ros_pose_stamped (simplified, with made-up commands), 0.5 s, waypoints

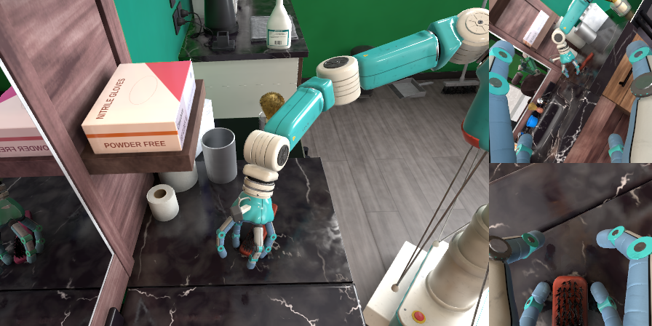R 689 -421 28, 55 15 -82, -37 -84 -40, 68, tips 0 -41 123, 42 0 123, 0 41 123, -41 0 123. L 382 79 231, 27 -96 -12, -96 -25 -13, 126, tips 0 73 123, 73 0 123, 0 -73 123, -73 0 123. Camera 940 -159 605, -53 -51 -68, -66 75 -5
right_pose: {position: {x: 0.6890, y: -0.4213, z: 0.0281}, orientation: {x: -0.923, y: 0.244, z: -0.257, w: 0.150}}
right_gripper: {position: 0.0682}
right_thumb: {thumb_x: 0.0000, thumb_y: -0.0411, thumb_z: 0.1227}
right_index: {index_x: 0.0416, index_y: 0.0000, index_z: 0.1227}
right_middle: {middle_x: 0.0000, middle_y: 0.0405, middle_z: 0.1229}
right_ring: {ring_x: -0.0407, ring_y: 0.0000, ring_z: 0.1228}
left_pose: {position: {x: 0.3824, y: 0.0789, z: 0.2313}, orientation: {x: 0.566, y: -0.490, z: 0.553, w: 0.365}}
left_gripper: {position: 0.1261}
left_thumb: {thumb_x: 0.0000, thumb_y: 0.0727, thumb_z: 0.1231}
left_index: {index_x: 0.0728, index_y: 0.0000, index_z: 0.1231}
left_middle: {middle_x: 0.0000, middle_y: -0.0728, middle_z: 0.1231}
left_ring: {ring_x: -0.0728, ring_y: 0.0000, ring_z: 0.1231}

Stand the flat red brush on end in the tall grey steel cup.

right_pose: {position: {x: 0.6866, y: -0.4208, z: 0.0264}, orientation: {x: -0.923, y: 0.244, z: -0.257, w: 0.150}}
right_gripper: {position: 0.0475}
right_thumb: {thumb_x: 0.0000, thumb_y: -0.0305, thumb_z: 0.1207}
right_index: {index_x: 0.0262, index_y: 0.0000, index_z: 0.1197}
right_middle: {middle_x: 0.0000, middle_y: 0.0254, middle_z: 0.1199}
right_ring: {ring_x: -0.0254, ring_y: 0.0000, ring_z: 0.1198}
left_pose: {position: {x: 0.3824, y: 0.0787, z: 0.2313}, orientation: {x: 0.566, y: -0.490, z: 0.553, w: 0.365}}
